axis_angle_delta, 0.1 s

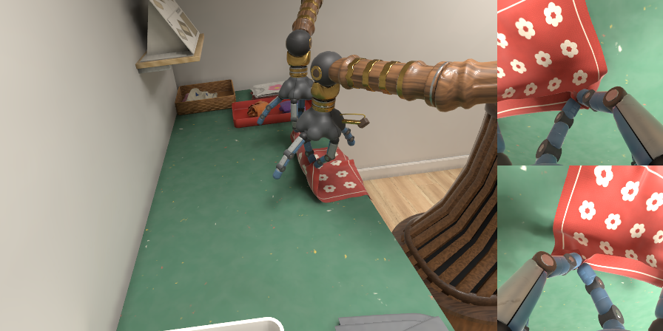R 673 -128 125, 6 13 -99, 41 90 14, 0, tips 0 -11 179, 141 0 160, 0 8 176, -140 0 160. L 665 107 124, 7 -12 -99, -46 88 -14, 0, tips 0 8 177, 139 0 161, 1 -12 179, -140 0 160. Base. Camera 867 926 644, 0 -85 -52, -99 7 -10

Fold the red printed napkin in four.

right position: -1.4 -0.1 -0.6; gripper: 0.0; thumb: 0.0 0.5 -0.3; index: 0.0 0.0 0.0; middle: 0.0 -0.9 -0.5; ring: 0.1 0.0 0.0
left position: -1.4 0.0 -0.6; rotation: 0.91 0.10 0.40 0.1; gripper: 0.0; thumb: 0.0 -0.5 -0.3; index: 0.1 0.0 -0.1; middle: 0.0 0.9 -0.5; ring: 0.1 0.0 0.0
base: 0.0 0.0 0.0
